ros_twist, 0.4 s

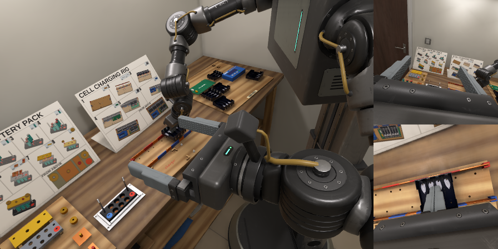R 514 -162 59, 33 -29 -90, -65 -76 0, 0. L 433 400 505, 85 -52 -7, -52 -85 -5, 110. Base. Camera 370 667 759, 7 -77 -63, -99 -1 -10

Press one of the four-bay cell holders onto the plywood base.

right_twist: {linear: {x: 0.000, y: -0.001, z: -0.030}, angular: {x: 0.01, y: 0.00, z: 0.02}}
right_gripper: {position: 0.000}
left_twist: {linear: {x: 0.000, y: 0.000, z: 0.000}, angular: {x: 0.00, y: 0.00, z: 0.00}}
left_gripper: {position: 0.110}
cmd_vel: {linear: {x: 0.000, y: 0.000}, angular: {z: 0.000}}
